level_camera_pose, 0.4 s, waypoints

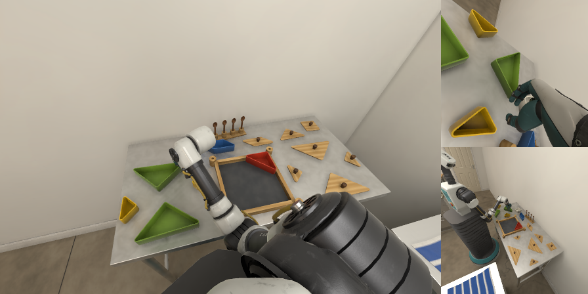R -127 578 448, 18 95 24, -96 11 26, 24, tips 15 27 124, 24 66 125, 6 66 125, -10 40 66, -22 39 60. Base. Head -40 46. Camera 1530, 0 72 69, 100 0 0
R468644362518595524404511526024t500500500i500500500m500500500r500500500l500500500 B500500500 E500500

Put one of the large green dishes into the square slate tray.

R445645358519595525409526469024
